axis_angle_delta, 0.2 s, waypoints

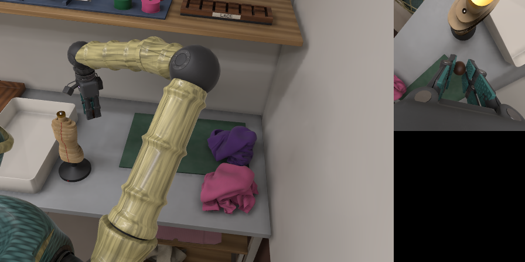R 688 45 263, 1 0 -100, 78 62 1, 24. Base. Camera -204 -415 1058, 74 6 -67, 15 -99 8

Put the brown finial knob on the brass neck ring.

position: -2.2 2.4 4.7; rotation: 0.13 0.99 0.04 0.4; gripper: 1.6
base: 0.0 0.0 0.0
